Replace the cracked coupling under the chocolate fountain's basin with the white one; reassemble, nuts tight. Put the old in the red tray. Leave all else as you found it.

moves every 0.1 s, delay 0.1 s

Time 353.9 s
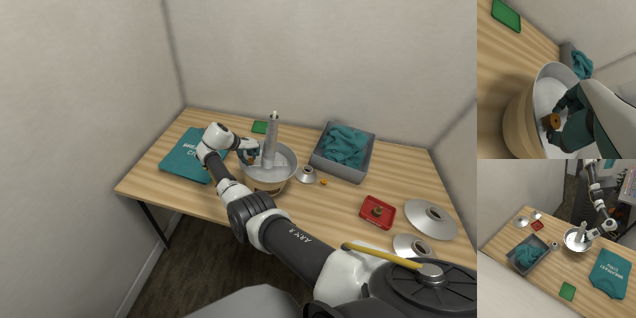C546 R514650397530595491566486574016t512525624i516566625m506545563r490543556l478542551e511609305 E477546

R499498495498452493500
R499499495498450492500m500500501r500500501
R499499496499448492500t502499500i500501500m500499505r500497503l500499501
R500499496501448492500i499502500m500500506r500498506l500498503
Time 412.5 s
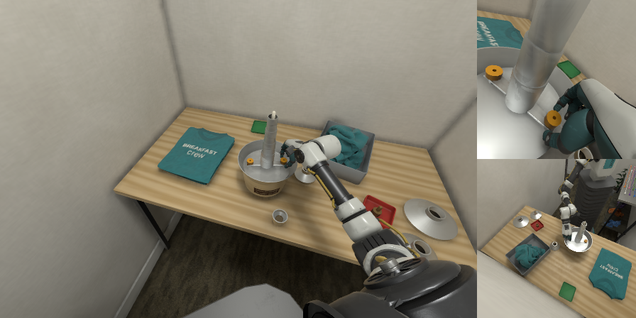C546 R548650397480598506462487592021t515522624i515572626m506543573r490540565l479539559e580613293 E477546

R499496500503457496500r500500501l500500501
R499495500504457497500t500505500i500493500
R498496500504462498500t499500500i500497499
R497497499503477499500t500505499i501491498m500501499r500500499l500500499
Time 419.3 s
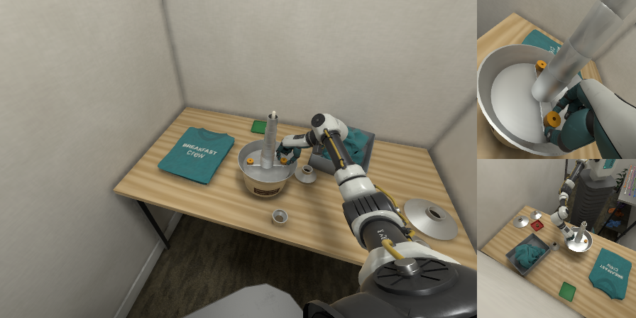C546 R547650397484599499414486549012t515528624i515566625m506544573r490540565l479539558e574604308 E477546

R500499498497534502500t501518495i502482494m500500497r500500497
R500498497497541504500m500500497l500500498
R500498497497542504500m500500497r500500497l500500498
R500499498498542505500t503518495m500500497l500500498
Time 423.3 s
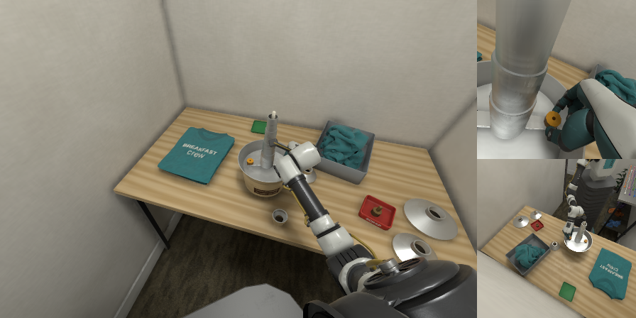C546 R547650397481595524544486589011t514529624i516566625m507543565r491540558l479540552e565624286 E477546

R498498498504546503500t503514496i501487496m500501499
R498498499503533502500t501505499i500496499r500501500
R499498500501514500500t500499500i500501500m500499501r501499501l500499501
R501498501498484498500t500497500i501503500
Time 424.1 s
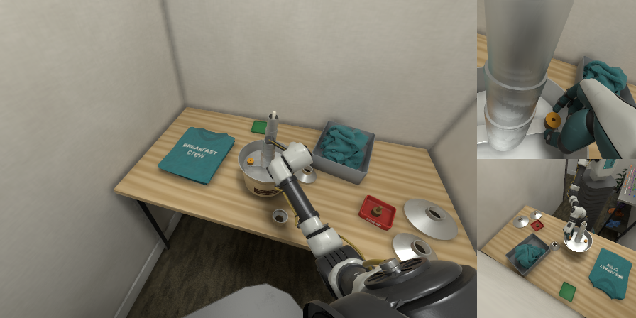C546 R548650397482595524544486589018t515524624i516570625m507543564r491540558l479540553e560626286 E477546

R499497501499452494500t500499500i499500500m500500503r499500502l500500502
R498497501500454494500i499501500m500500506l500500503
R498498500501455495500t500498500m500500506r499501504l500499503
R499498500501456495500m500500506r500500504l500500502
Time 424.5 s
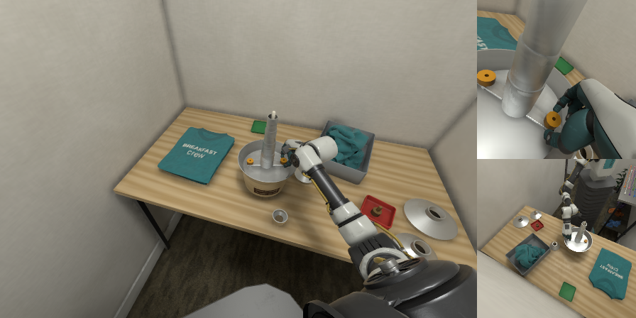C546 R547650397479597509480486597018t514523624i515570625m507543568r490540560l478540555e577617290 E477546

R499498500502457496500t501505500i500497500m499501505r500500506l501499505
R499497501503457496500t501505500
R499497500504457497500
R498496500504465498500t500503500i500497500
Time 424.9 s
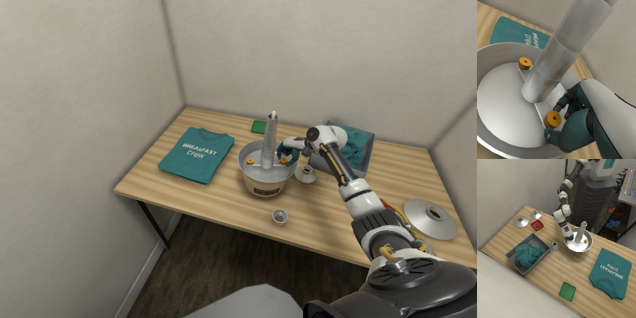C546 R547650397483599501428487569015t515527624i515568625m506544574r490540566l479539560e579609300 E477546

R497497499502481499500t500499500i500501500
R499498498500503500500t500506499i500494499m500500499r500500499l500501499
R500498497498525502500t500511497i501490497m500500497r500500497l500500497
R501498497497538503500t501514497i502488497l501500497
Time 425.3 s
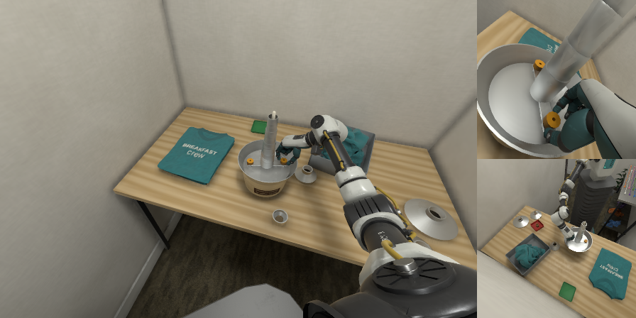C546 R548650397483599500422487561013t514527624i515566625m506544573r490540565l479539559e577606304 E477546

R500498497497542504500t502514496i502488496m500500497r500500497l501500497
R499498498497542504500t504514496i502486496m500500497r500500497l501501497
R499498498498543505500t504516495i502483495m500500497r500500497
R498498498499542505500t504517495m500500497r500500497l500500498
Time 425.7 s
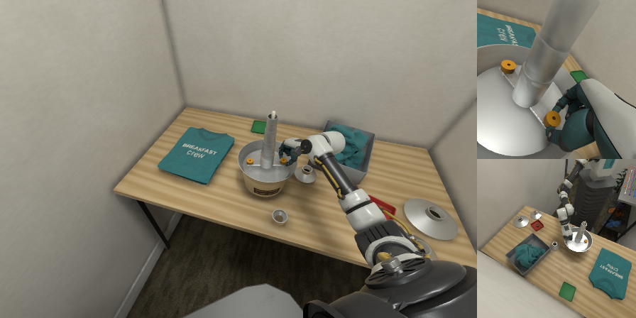C546 R547650397479598507469487594011t514529624i516566625m506544569r490540561l479540555e579614292 E477546

R498498498501544505500m500500497r500500497l500500498
R498498498501546506500m500500497l500500498
R498498497502548506500
R498498498503549505500t505517495m500500497r500501498l500501498
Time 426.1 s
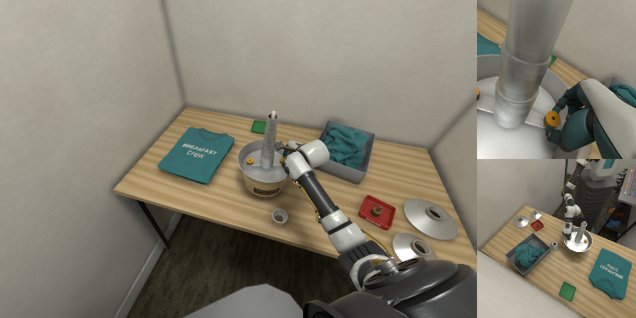C546 R548650397479596518523487596011t514529624i516566625m506544566r491540559l479540553e571621287 E477546

R497498498504549504500
R497498499504548504500t504516495i501485495m500501498
R497498499503537502500t501507498i500493498m500500501l500500501
R498498500502521500500t499500500i500501500r500499501l500499501
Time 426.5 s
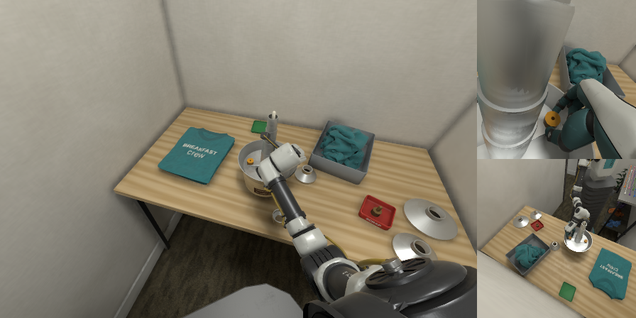C546 R548650396491593534581487558012t514528624i515565625m506544563r491541557l479541552e548627288 E477546

R500498501500494499500t500498500i501503500
R502498501497466497500t501497500i501503500
R503498501496449495500
R502497501496446494500
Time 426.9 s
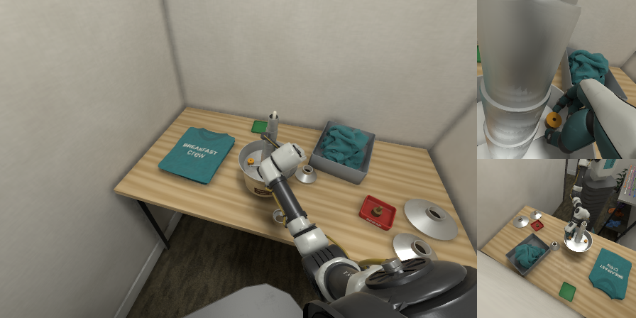C546 R548650397484595528557486581017t514524624i516569625m506544565r491540558l478540552e559626286 E477546

R500497501498448494500
R498497501499451494500
R498497501500453494500t500499500i499501500m500499504r500500503l500500502
R498497501501454494500m500500506l500501504
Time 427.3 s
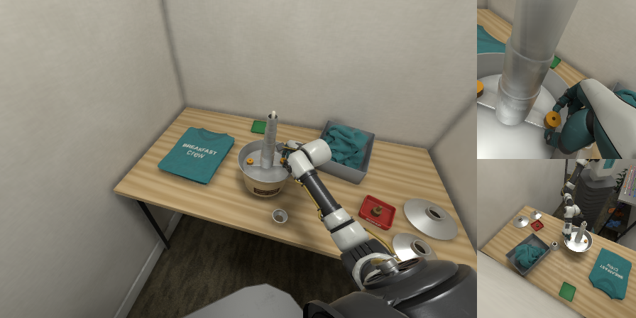C546 R547650397479597513500486599018t514524624i516569625m506544565r491539558l478540552e573620287 E477546

R499498501502456495500t501498500i499502500m500500506l500499505
R499497501502457496500t501504501i499498501m500500506r499501506l501499505
R499497500503457496500m500500504
R499497500504457496500i500496500
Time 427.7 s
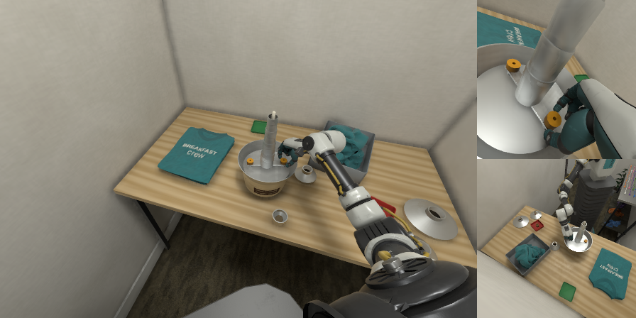C546 R547650397482598502437487576016t515526625i515569626m506543573r490540565l479539559e579609299 E477546

R499497500504462497500t500502499l500500501
R498496499502477499500t500508498i501491498m500500499r500500499l500500499
R498497498t501515496i502485496m500500497r500500497l500500498
Rt502522494i503480494l501500497
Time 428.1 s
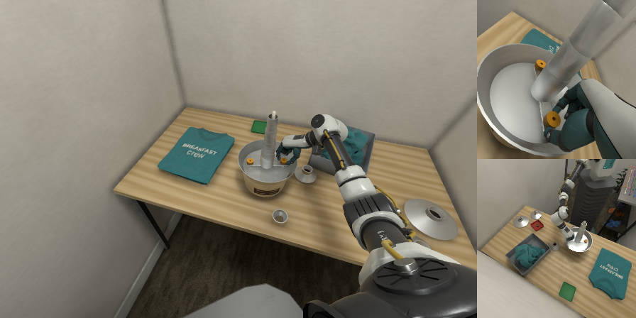C546 R547650397484599499414486549013t515527624i515566625m506543573r490540565l479539559e575604307 E477546

Rm500500497r500500497
Rm500500497r500500497l501501497
R499498499499512501500t502519494m500500497
R499498498497528502500t501518494i502482494m500500497r500500497l500500498
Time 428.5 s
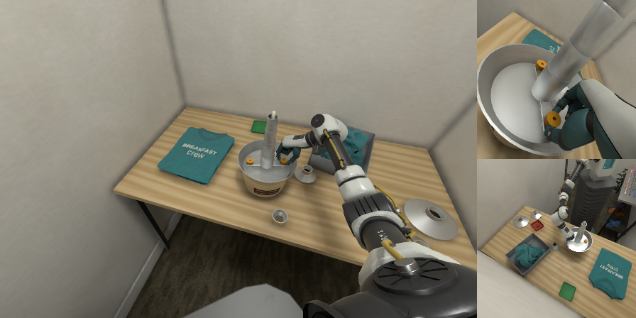C546 R547650397484599499415487551011t515529625i516565625m506543569r490540562l479539556e574604308 E477546

R500498497497539503500t502517495i502484495m500500497r500501497l500500498
R500499497497542504500t502516495i501486495m500500497l500500498
R500499498498542505500t504515496i502486496m500500497r500501497l500501498
R500498498499542505500t504514496i502487496l500501498
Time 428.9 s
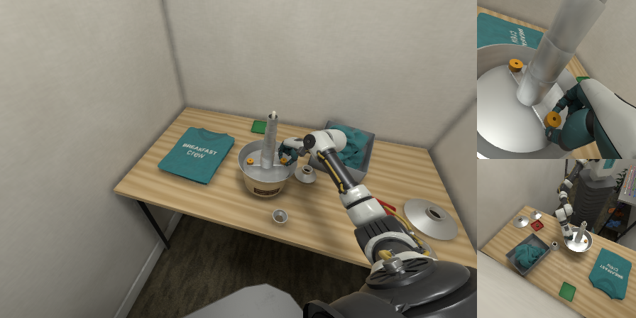C546 R547650397480598505459487590011t514529624i515566625m506543565r490541558l479540553e580612294 E477546

R499498498499542505500t503515496i502485496m500501498r500501498
R499498498500544506500
R499499498501547506500t503517495i502484495m500501499r500501499l500501499
R499499497502548505500
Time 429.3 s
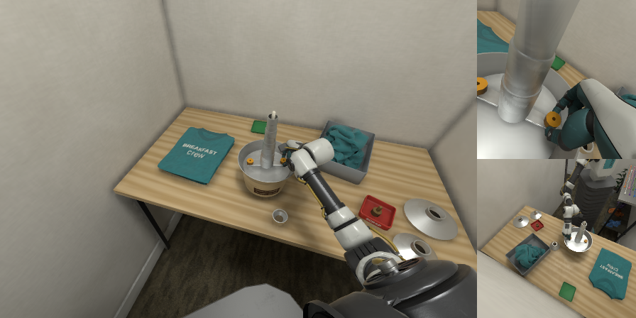C546 R547650397478596518518486597012t515528624i515565625m506544563r490542556l478541551e571622286 E477546

R498499498502549505500t503515496i502487496r499501499
R498499498503549505500t503514496
R498499498504547504500t502511497i501490497
R498498499503534502500t501505499i501496499r501500500
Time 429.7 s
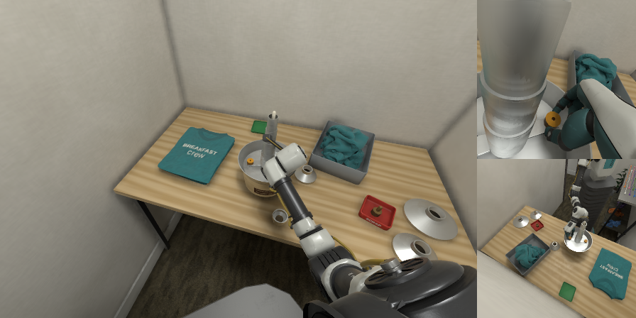C546 R548650396488593534575486564012t515528624i515565625m506545563r490542556l478542551e551627287 E477546

R498498499501517500500t500499500i500501500
R501498500498488498500t500498500i500503500
R502499501496461497500t501496500i500505500
R503498501496448495500t501495500i500505500m500499505r499500503l500499501
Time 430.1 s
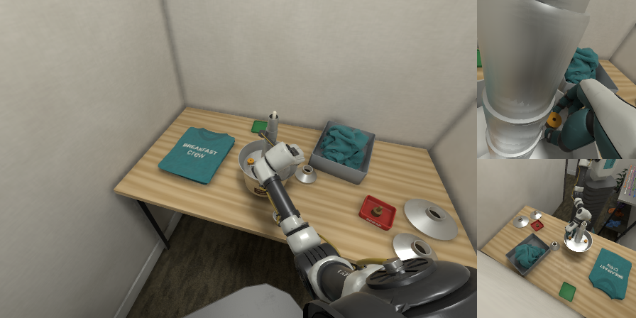C546 R548650397489594533575486565016t514525625i515567625m506545563r491542556l478542551e548627288 E477546

R501498500497446494500i500503500m500500506r499499504l501498505
R499497501498448494500m500500506r500498507l500499504
R498497501499451494500t501500500m500500506r500500504l501499506
R498497501500453494500t500501500m500499505r500500504
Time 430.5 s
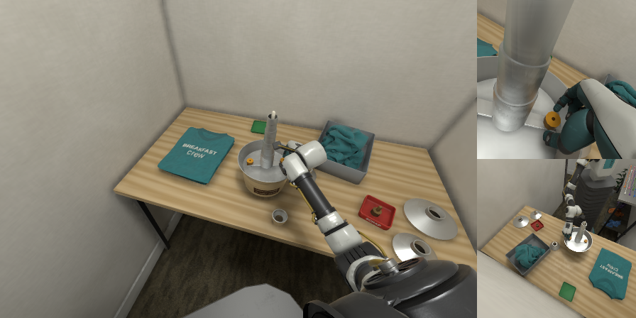C546 R547650397479596517512486598021t515522625i515571625m506544569r490541561l478540555e569622287 E477546

R499498500500456495500m500500502r500500502l501499504
R499498500501457496500m500500502r500500502l500500502
R499498500502457496500t500506500i500496500r500499503
R499497500503457496500r500499502l500500501
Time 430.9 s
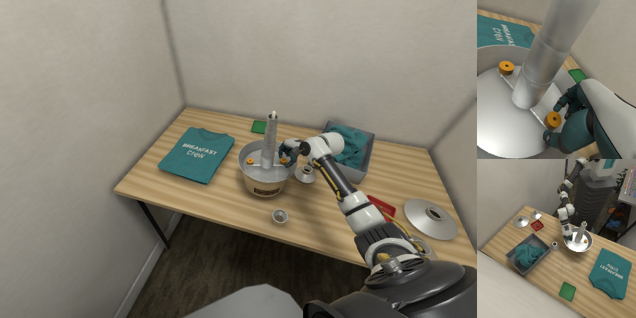C546 R547650397481598503446487583019t515523625i515571625m506543573r490541565l479539559e580611297 E477546

R499497500504457497500i500496500
R498496500504465498500t500503500i500496500
R497497499503480499500t500503499i500497499
R499498499500501500500t501511497i501490498m500500498r500500498l500500498
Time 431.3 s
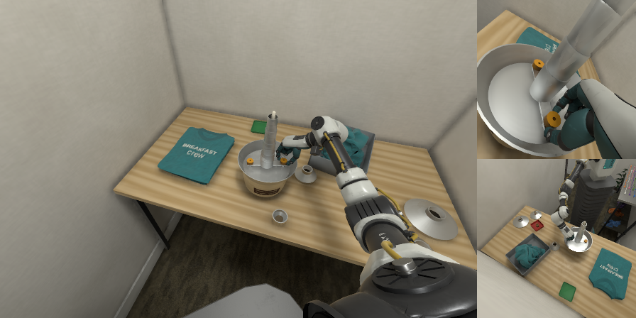C546 R547650397484599499414486550014t516527625i515567625m506543574r490540566l479539560e575604308 E477546

R500498498497523501500t501519494i502484495m500500497r500500497
R501498497496537503500t501521494i502483495m500500497l501500497
R500498497497542504500i502482494m500500497r500500497l501501497
R500498498498542504500m500500497r500500497
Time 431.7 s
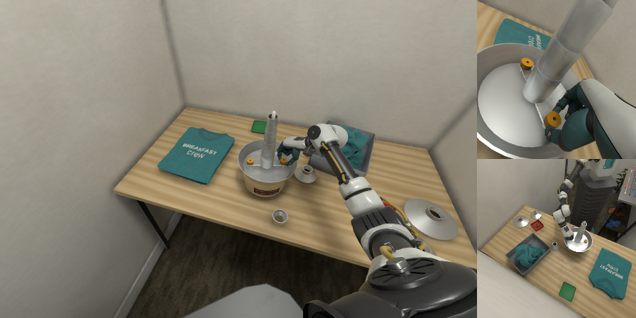C546 R548650397481598501437487576011t515529624i515566625m507544571r490540563l479539557e579608301 E477546

R499498498499541505500m500500497r500500497l501500498
R499498498499541505500m500500497r500500497l500500498
R499498498500544506500
R499498498500546506500i503483494m500500497r500501497l500500498
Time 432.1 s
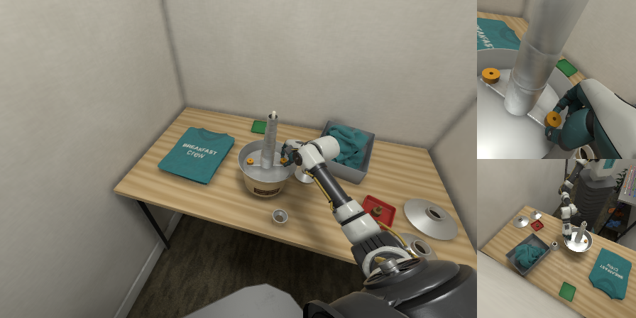C546 R547650397478597511489486598011t515529624i515566625m507544567r491540560l479540554e578616290 E477546

R499498498501548506500
R499498498502549505500t503518495i503484495m500500497l500501498
R498499498503549504500
R498499498504548504500t503519494i502484495m500501498r499501499
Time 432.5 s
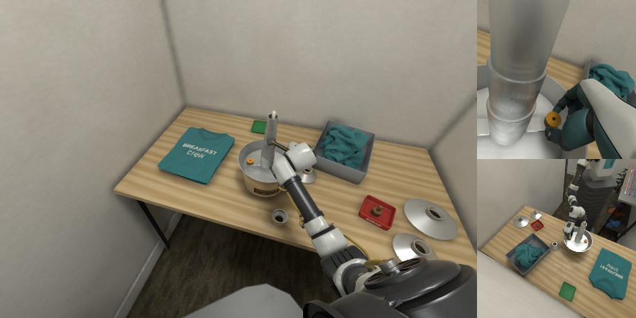C546 R548650397482595527553486584011t515529624i516565625m507544564r491541557l479540552e563625286 E477546

R498498498503539503500t502509498i501492498m500501500
R499498499502524501500t499500500i500501500m500500501r500500501l500499501
R500498500499496499500t500498500i500502500r501499501
R502498500497467497500t501496500i500504500
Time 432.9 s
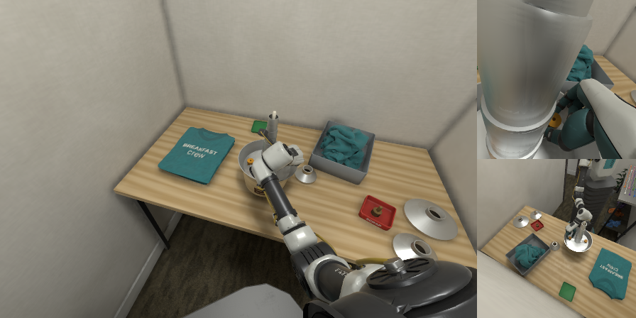C546 R548650396493593536584486553014t514527625i515566625m507544564r490541557l478540552e546627289 E477546

R503498500496450495500t501497500i500504500
R502498501497446494500i500502500
R500498501498448494500t500499500i500499500
R499498501499451494500t500498500i500499500m500499504r500499502l500500502
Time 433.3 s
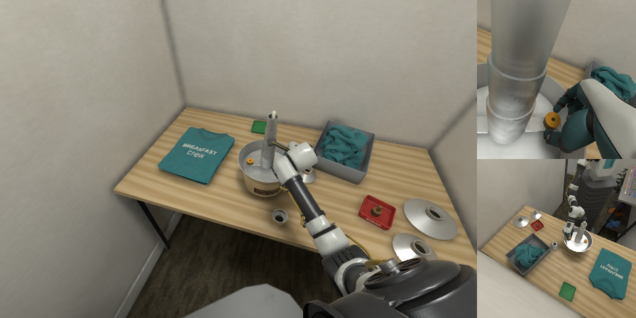C546 R548650397480596520525486596018t515524625i515570625m507544564r491541558l478540553e568623287 E477546

R498497500499453494500i500501500m500500506r499500504l500500503
R498498500500454495500m500499507r499499504
R499498501501456495500m500500506
R499497501502457496500t501506500i500497501m499500505r500500505l501499504
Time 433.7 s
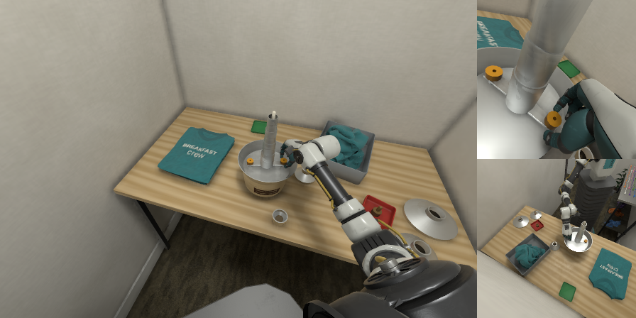C546 R547651397480598506463487592020t515522625i515571625m507543572r490539562l478540556e580613293 E477546

R499497500503457496500l501499504
R498497500504457497500t500506500i499496500
R498497500504461498500t500503499i500496499
R497496499503475499500t500509497i501490497m500501498r500501499l500501499
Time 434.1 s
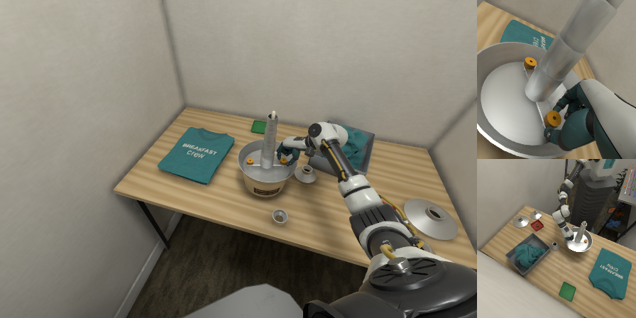C546 R547650397483599500422487562014t516527625i515568626m506543574r490540566l479539559e578607302 E477546

R498497498501494500500t501517495i503483495m500500497r500500497l500500497
R500498498498517501500t501519494l501500497
R501498498496534502500t501520494i502483495m500500497r500500497l501500497
R500498497496541503500m500500497r500500497
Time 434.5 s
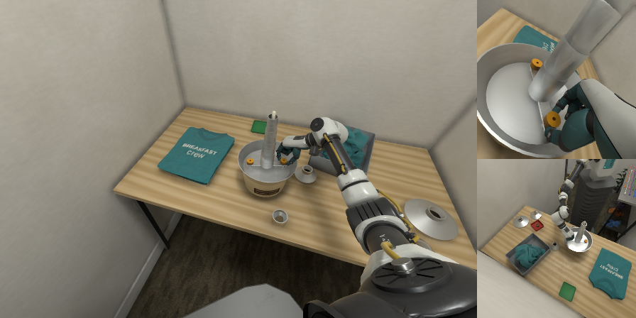C546 R548650397482598500428487568011t514529624i516566625m506543571r490540563l479539556e578607302 E477546

R499498497498542504500t504520494i502482494m500500497r500500497l500500498
R499498498499542505500m500500497r500500497l500500498
R499498498499542506500
R499498498499543506500m500500497r500501497l500501498
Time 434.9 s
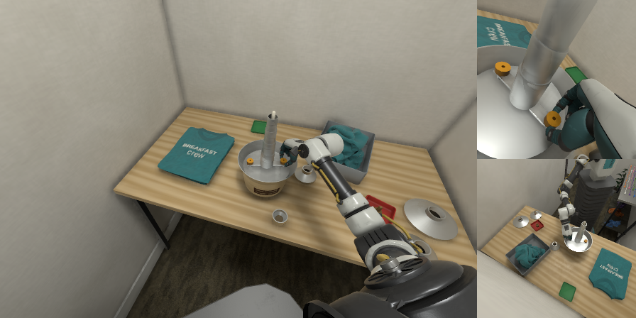C546 R547650397478597509478486597011t514529624i515566625m506543567r491540560l479539554e579615291 E477546

R498498497500545505500
R498498497501547505500m500500497l500501498
R498498498502548505500r499501498
R498498498503549505500
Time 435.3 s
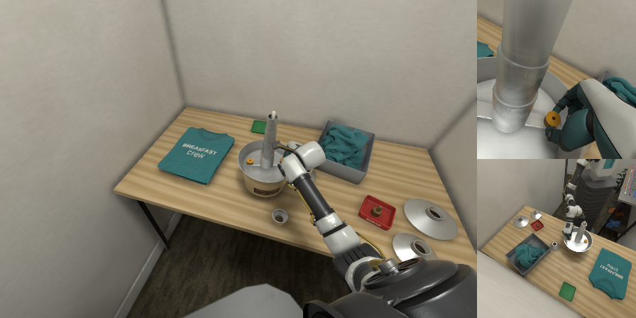C546 R548650396481595523540486590011t514529624i515566625m506543564r490541557l479540552e564625285 E477546

R497498498504549504500t505520494m500501499l500501499
R497498498504543503500t503512497i502489497
R498498499503528502500t500502500i500498500m500500501r500500501l500500501
R499498500500506500500t500498500i500502500m500499501l500499501
